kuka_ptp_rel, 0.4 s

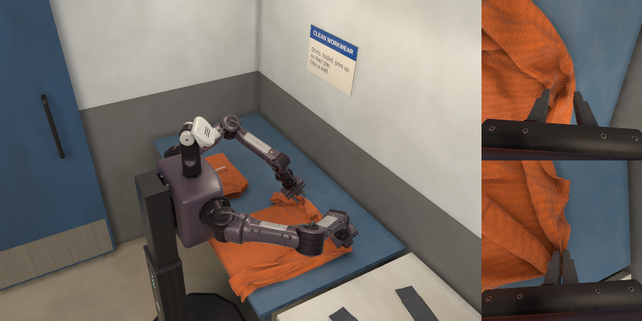R joints 98 50 -121 85 -37 -3 40, 644 -279 849, 47 15 -87, 88 -9 47, 3. L joints 99 17 -119 84 -53 -16 66, 629 66 862, 49 0 -87, 87 -1 49, 36. Torso joints 692. Base. Camera -373 -1196 2237, 38 72 -58, 88 -48 -1

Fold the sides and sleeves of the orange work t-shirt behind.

R: GRIP(0.7)
L: PTP_REL {A1 -0.19, A2 -1.89, A3 0.60, A4 -4.78, A5 -2.72, A6 8.10, A7 -1.96}
L: GRIP(33.4)
